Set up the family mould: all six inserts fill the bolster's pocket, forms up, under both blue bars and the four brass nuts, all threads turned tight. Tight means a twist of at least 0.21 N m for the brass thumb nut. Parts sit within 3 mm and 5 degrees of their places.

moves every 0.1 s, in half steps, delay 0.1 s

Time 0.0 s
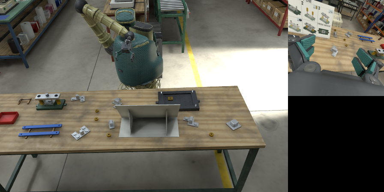C540 R451748652483546413402499519112e362671749

hold
R500496500
R500490500e500490500
R500480500e502480499
R502472499e501470497
R502464499e502464499
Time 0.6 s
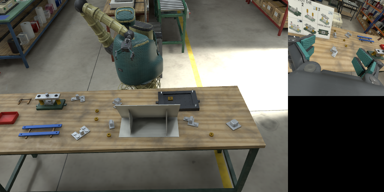C540 R451744652483546413402499519112e361669750

R500456500e499458503
R501448502e496458505
R501450502e498458504
R500456500e500458500
R499460498e502458499
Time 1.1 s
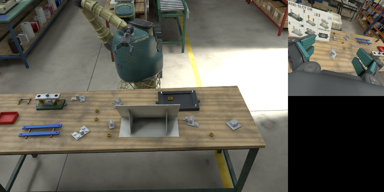C540 R451731652483546413402499519112e361656750

R500460500e500458500
R500458500e500458500
R500456500e500458500
R502458499e502458499
R502458499e500458500
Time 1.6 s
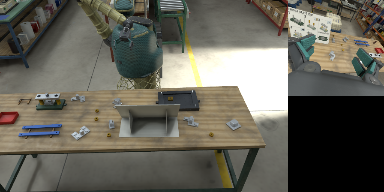C540 R451720652483546413402499519112e361647750

R500460500e500458500
R500458500e500458500
R500460500e502458499
R501460502e500458500
R501458502e500458500
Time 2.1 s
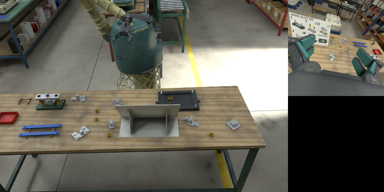C540 R451709652483546413402499519112e361636750

R500456500e500458500
R502458499e502458499
R502458499e500458500
R500458500e500458500
R500460500e500458500
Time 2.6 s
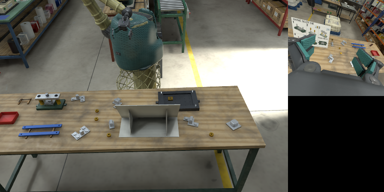C540 R451698652483546413402499519112e361624750

R500460500e500458500
R500458500e500458500
R500462500e501458497
R500470500e505458492
R502482499e504470495
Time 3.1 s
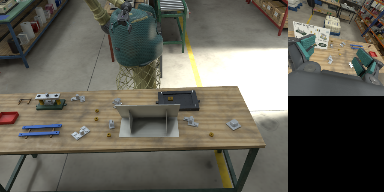C540 R451687652483546413402499519112e361611750

R502490499e502488499
hold
hold
hold
hold
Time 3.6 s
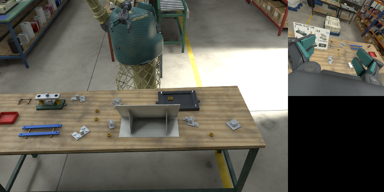C540 R451686652483546413402499519112e362609749

R488480496503498498460e462518489
R470464493508496497460e420540480
R430474484521494491460e381562489
R398494475533490488460e362580504
R386514471541488486474e367582519
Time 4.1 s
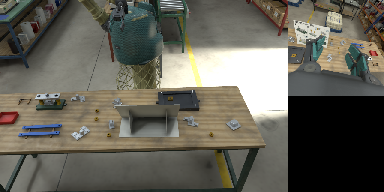C540 R438681649489559420401502515059e338621748

R384532472543488486500e384584516
R390544474542490492500e401584502
R392552472537490498500e419580493
R394560473525492505500e437566498
R395566475515494512500e448554505
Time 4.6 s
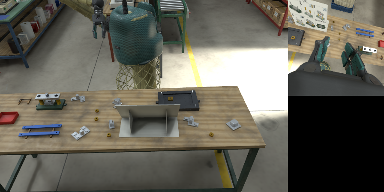C540 R410691643500582443400505507048e316639749

R402568478505496516500e459546510
R404572477502496518500e461544513
R405578475500494519500e463546512
R408582476499494517500
R415586479501494516500
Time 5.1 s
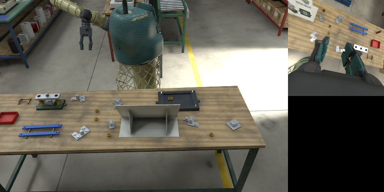C540 R384711636492584447400491501048e304653752

R420590480501494516500
R423594481501494516500
R428600480500494514500e470552498
R434604483499492510500e467560500
R440606484499492506500e467568500
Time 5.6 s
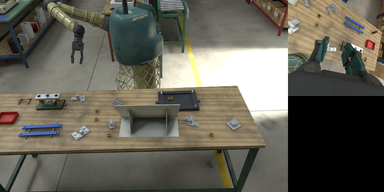C540 R363737631485584447402479494048e295667753

R448610486496490498500
R456612488493488490500
R463614491494486483500
R470618493496484479500
R480620494499484477500e471592518
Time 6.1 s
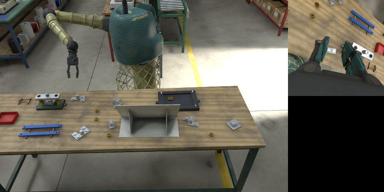C540 R350768628498583444402486483048e285688756

R487612494500488478500e479586509
R494592494500492486500
R499566498500494493500
R503532498
hold
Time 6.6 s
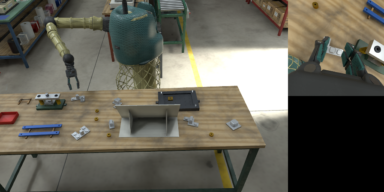C540 R347793627514583445403500475048e281707758

R502498499
hold
R502502499
R507522488
R510544479500502500500
R509562480
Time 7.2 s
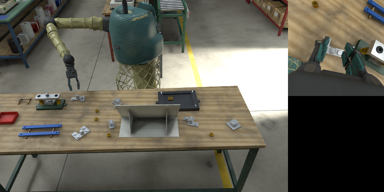C540 R347795626514582445403500474048e281708756

R504566488500504500500
R502554496
R502536499
R502518499e499520498
hold
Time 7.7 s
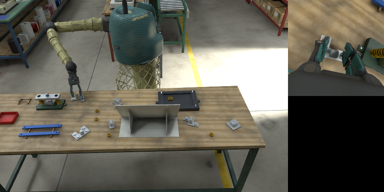C540 R349809623513582445403500477048e281716750

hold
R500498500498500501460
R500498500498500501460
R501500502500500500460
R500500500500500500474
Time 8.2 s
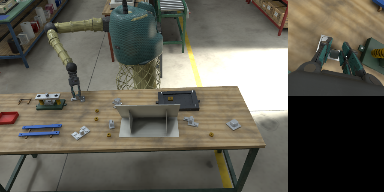C540 R349810623513582444403499477025e281718750

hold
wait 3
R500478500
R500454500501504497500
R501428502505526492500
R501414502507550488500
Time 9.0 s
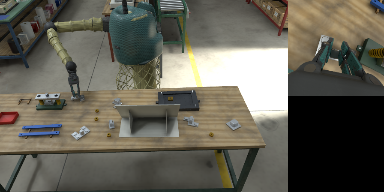C540 R348806623513582444403500478026e281715751

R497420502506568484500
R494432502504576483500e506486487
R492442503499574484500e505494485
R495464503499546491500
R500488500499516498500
